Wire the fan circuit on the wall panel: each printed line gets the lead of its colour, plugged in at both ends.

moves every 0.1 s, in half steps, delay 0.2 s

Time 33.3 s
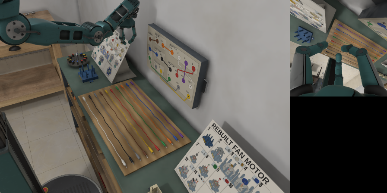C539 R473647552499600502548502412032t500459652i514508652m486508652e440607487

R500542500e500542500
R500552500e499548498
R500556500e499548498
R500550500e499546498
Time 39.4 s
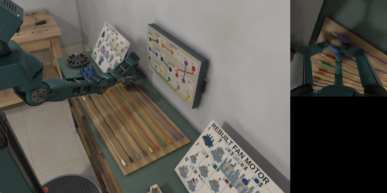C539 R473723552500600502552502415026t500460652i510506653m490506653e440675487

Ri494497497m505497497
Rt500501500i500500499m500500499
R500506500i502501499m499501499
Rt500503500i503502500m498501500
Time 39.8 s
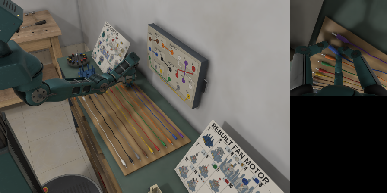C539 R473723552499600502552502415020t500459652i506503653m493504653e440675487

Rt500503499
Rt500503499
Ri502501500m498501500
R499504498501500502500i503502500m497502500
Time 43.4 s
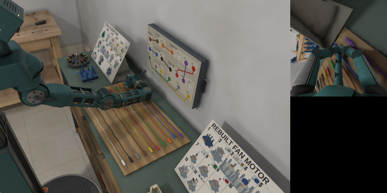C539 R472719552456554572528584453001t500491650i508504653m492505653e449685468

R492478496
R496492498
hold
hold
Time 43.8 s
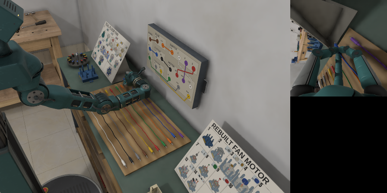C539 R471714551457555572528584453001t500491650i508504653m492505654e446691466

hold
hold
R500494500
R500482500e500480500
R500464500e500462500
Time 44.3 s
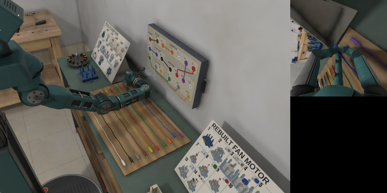C539 R471714551456554572528584453001t500491650i508504653m492505654e446691466

R500452500e500452500
R499452498e500456500
R500460500e500456500
R500474500e500468500
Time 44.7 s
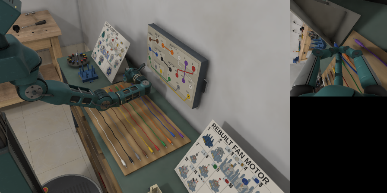C539 R471706551456554572528584453001t500491650i508504653m492505654e446685466

hold
hold
hold
hold
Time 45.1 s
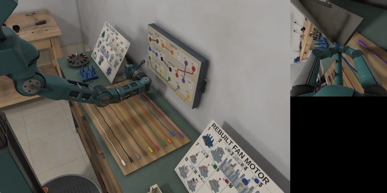C539 R471702551456554572528584453001t500491650i508504653m492505654e446678466

hold
R498486494503504497500
R496474488506508495500
R500472487509514492500
R508474488514520491500
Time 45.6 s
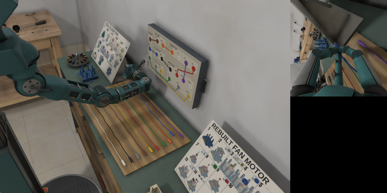C539 R471701551457554572528584454001t500491650i508504653m492505654e445680465

R514480489518526491500
R515482490520530489500
R515484490520532486500
R515486490520532486500
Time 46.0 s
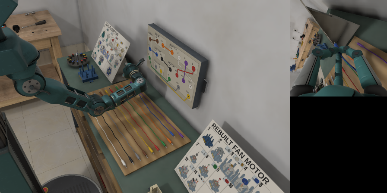C539 R472695549472550582528586457001t500491650i508504653m492505654e438690459

R517488492520532489500
R518488493519534492500
R518486493518534493500
R518486493517534496500
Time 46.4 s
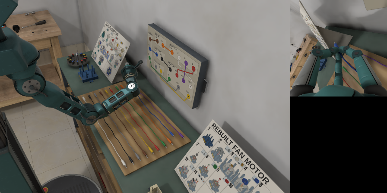C539 R476692547497539592527589463001t500491650i508504653m492505654e429699453

R519484492517534496500
R519484492516536497500
R518482493516536500500
R517480492515536503500
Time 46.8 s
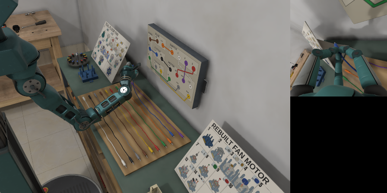C539 R481689545521527594522592469001t500491650i508504653m492505654e420704449

R518478491515536506500
R517474489515536509500
R514472486513536510500
R513470484513534513500
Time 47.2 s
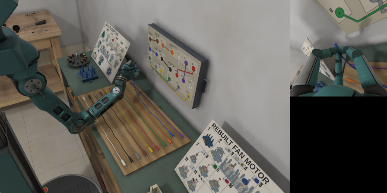C539 R486684543545518588513596474001t500491650i508504653m492505654e413707448

R513468481511534517500
R512464477508534519500
R511456473509532521500
R512450467510532522500
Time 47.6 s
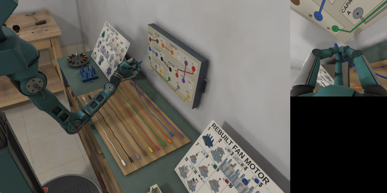C539 R489678540564515576498598482001t500491650i508504653m492505654e408708448

R514444460510532522500
R515444455508530522500
R519442454506526521500
R523448458504522517500
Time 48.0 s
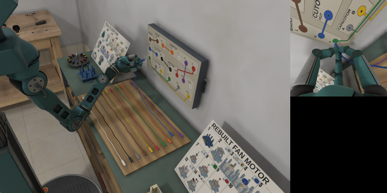C539 R492668533577521561479597492001t500491650i508504653m492505654e408707452

R528462475502514512500
R529480492502508506500
R523492500
hold
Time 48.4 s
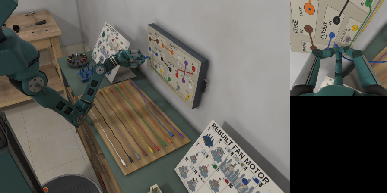C539 R496658524582529550467594499001t500491650i508504653m492505654e413703458

hold
hold
hold
hold
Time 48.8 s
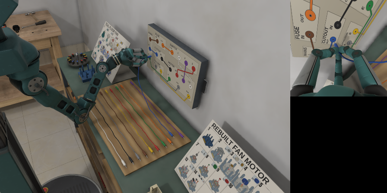C539 R499657524582529548466594501001t500491650i508504653m492505654e415702460

hold
hold
R513496507498500504500
R524492514495498507500
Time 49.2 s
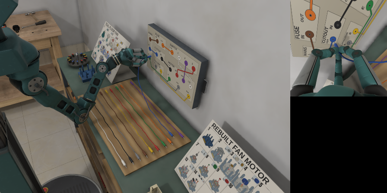C539 R499657524582529549466594501001t500491650i508504653m492505654e415702460

R527494514497498505500
R519500511
R512500508
R506500508
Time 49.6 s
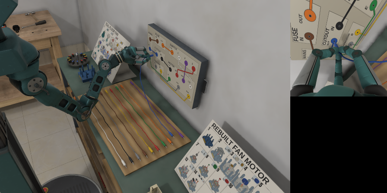C539 R503656526581533549463593498001t500491650i508504653m492505654e419700462

R507500505
R509500505
hold
R507502505
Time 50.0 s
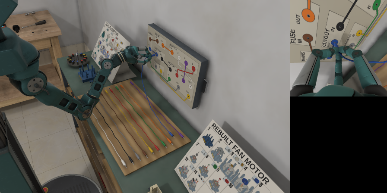C539 R505656527581533549463593498001t500491650i508504653m492505654e420699463

hold
hold
hold
hold
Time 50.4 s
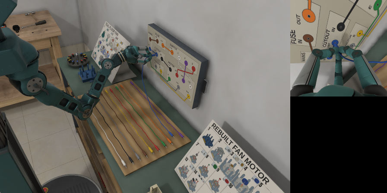C539 R505656528581533549463593499001t500492650i508504653m492505653e420699463

R511502507t500513493i476486482m525486482
R515504509t500521486i466481470m534480470
R519504511t500521486i466480469m534480469
R519504511
R522506511
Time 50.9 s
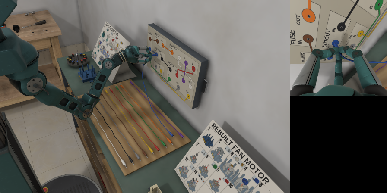C539 R506656528581533549463593499000t500493650i507504653m492504653e421698464

R527508514
R531510516
R535510518
R529508517
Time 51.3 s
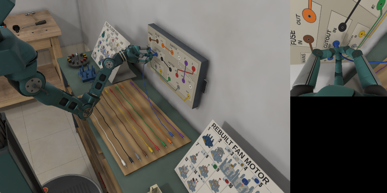C539 R507656529581533549463593499000t500493649i507504653m492504653e421697464

R531510519
hold
R531510519
hold
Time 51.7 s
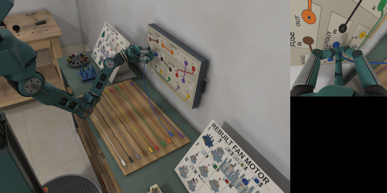C539 R508656529581533549463593499000t500494648i507504653m492505653e422697465

hold
hold
R528510519
R515508509
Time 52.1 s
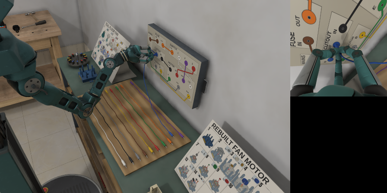C539 R508656529581533549463593499000t500494648i507504653m492505653e422697465

R500506500
R496504498
R496502498
R496502498
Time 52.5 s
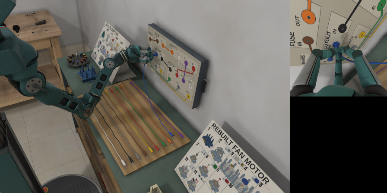C539 R508656529581533549463593499000t500494649i507504653m492505653e421698464

hold
hold
Rt500517489i469482473m532482473
Rt500507496i483490486m518490486
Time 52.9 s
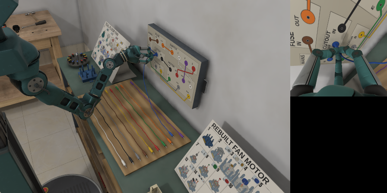C539 R507656529581533549463593499000t500494649i507504653m492505653e421698464

Rt500494502i501500497m500500497
Rt500490503i507504499m493504499
Rt500490504i508505500m493504500
Rt500492503i508504501m493504500
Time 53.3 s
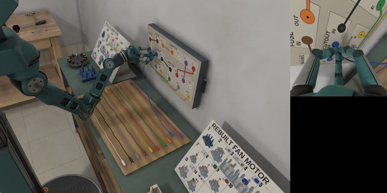C539 R507656529581533549463593499003t500491649i508505652m491505652e421698464

Rt500498501i503502501m497502500
Rm499500500
hold
R497500497
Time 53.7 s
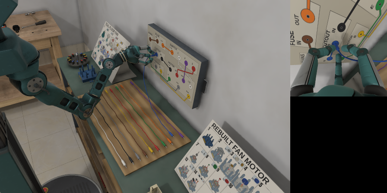C539 R507656529581533549463593498019t500482653i516509652m484509652e421698464

R491500495
R484500490m501500500
R475498485
R462500479
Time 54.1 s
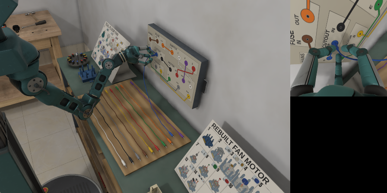C539 R506657528581533549463593498019t500483653i515509653m485509652e420698463

R450504473500500497500
R440514471501500494500
R433532472497496487500
R433550472494490477500
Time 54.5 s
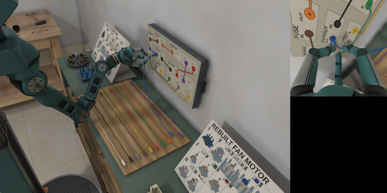C539 R497657523581532549464593499018t500483653i515509653m485509652e416702460

R447562466490488472500
R469568456486486470500
R489556455485488476500
R500536469490492485500
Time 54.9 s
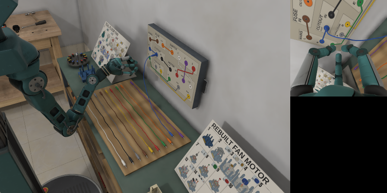C539 R484667517582521553480598491018t500483653i515509653m485509652e402710445

R506516482495496491500
R508512488495498494500
R509512485496498495500
R507514484495498497500
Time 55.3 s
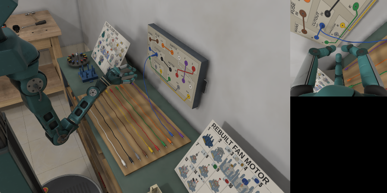C539 R484674511581516556492598484018t500483653i515509653m485509652e395713434

R504512486493498495500
R507508487495498494500
R505504491
R503502495499500498500
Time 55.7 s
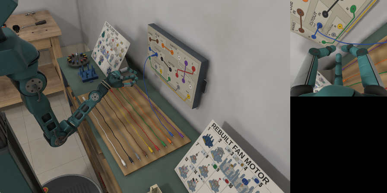C539 R485677508581515556496598480018t500483653i515509653m485509652e393713432

R500500497
hold
R500500500
hold
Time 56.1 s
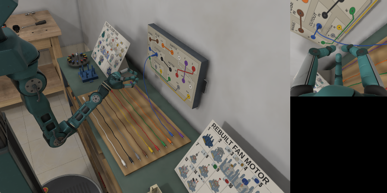C539 R486677507582514556497598479018t500483653i515509653m485509652e392713431

hold
R500500500500500500500
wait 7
R510504490
R518510478497500503500
R517510476494498505500e499500496
R512504477492498506500
